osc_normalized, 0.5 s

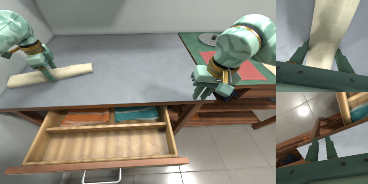R 465 -243 831, 0 0 -100, 18 98 0, 18. L 655 381 798, 0 0 -100, 97 24 0, 65. Base. Head -3 52. Camera 242 -4 1157, 61 -3 -79, -5 -100 0

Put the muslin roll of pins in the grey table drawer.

[0.000, 0.000, 0.000, 0.000, 0.000, 0.000, 0.67, 0.004, -0.006, -0.003, 0.000, -0.004, 0.002, 0.09, 0.000, 0.000, 0.000, 0.000, 0.000]
